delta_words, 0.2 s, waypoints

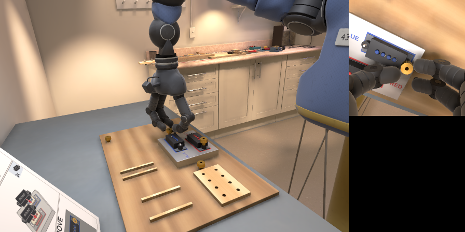R -26 261 577, -1 100 0, -72 0 69, 16, tips 0 -20 159, 15 18 161, -15 18 160. Camera 319, -2 36 93, 100 6 0

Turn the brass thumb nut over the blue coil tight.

R left 2 down 1 away 1 ccw 23 close 1t500500500i500500500m500500500
